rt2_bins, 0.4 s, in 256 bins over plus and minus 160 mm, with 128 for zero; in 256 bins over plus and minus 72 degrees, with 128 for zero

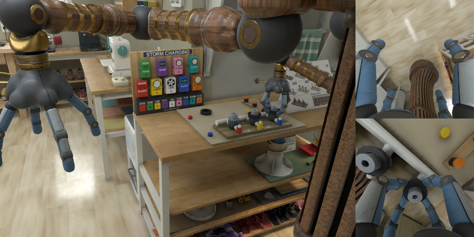R 433 -504 92, -1 0 -100, -42 -91 0, 60, tips 0 -39 178, 40 0 178, -1 41 179, -39 0 179. L 376 624 327, -1 0 -100, 100 -1 -1, 195, tips 0 110 179, 110 0 179, 0 -110 179, -110 0 179. Camera -231 768 639, 68 -60 -41, -66 -75 0

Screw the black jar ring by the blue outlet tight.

0 128 128 128 128 128 153 173 128 121 130 136 128 131 127 139 131 118 128 132 128 128 128 128 128 128 0 128 128 128 128 128 128 128 128 128 128 128 128
